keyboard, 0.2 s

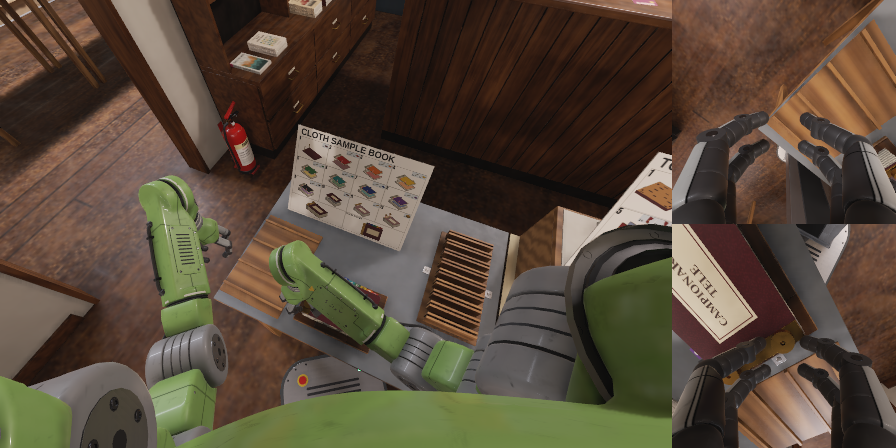R -87 780 213, 0 100 0, -83 0 -56, 37, tips 18 -27 147, 18 26 147, -18 24 146, -18 -24 146. L -334 706 322, 0 100 1, 95 0 32, 34, tips 18 25 147, 18 -25 147, -18 -25 147, -18 25 146. Base. Head -10 60. Camera 1654, 0 87 50, 100 0 0

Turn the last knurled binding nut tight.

R> x3 middle 0 1 0
